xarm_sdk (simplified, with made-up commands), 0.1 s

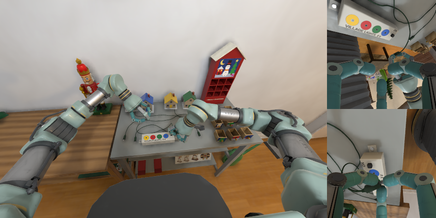R 456 -123 100, 19 27 -94, -81 59 1, 12, tips 0 -15 132, 10 6 131, -13 8 133. L 514 27 188, -33 -58 -75, 87 -49 -2, 25, tips 0 20 133, 18 -10 132, -18 -10 132. Base. Camera 109 -10 639, 72 -8 -69, -11 -99 0
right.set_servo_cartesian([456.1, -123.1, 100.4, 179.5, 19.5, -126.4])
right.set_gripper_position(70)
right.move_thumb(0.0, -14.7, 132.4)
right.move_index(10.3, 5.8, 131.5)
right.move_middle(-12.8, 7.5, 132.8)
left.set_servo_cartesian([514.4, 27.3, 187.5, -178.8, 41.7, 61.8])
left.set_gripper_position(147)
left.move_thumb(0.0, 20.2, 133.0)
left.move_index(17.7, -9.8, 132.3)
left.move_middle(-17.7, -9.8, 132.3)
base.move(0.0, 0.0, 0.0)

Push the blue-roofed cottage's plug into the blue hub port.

right.set_servo_cartesian([468.3, -85.9, 117.8, 184.7, 27.4, -111.8])
right.set_gripper_position(0)
right.move_thumb(0.0, -11.7, 130.4)
right.move_index(11.3, 6.8, 131.5)
right.move_middle(-10.8, 4.5, 130.6)
left.set_servo_cartesian([514.3, 27.1, 187.6, -178.8, 41.7, 61.8])
left.move_thumb(0.0, 20.3, 133.0)
left.move_index(17.7, -9.6, 132.4)
left.move_middle(-17.7, -9.6, 132.4)
base.move(0.1, 0.1, 0.0)
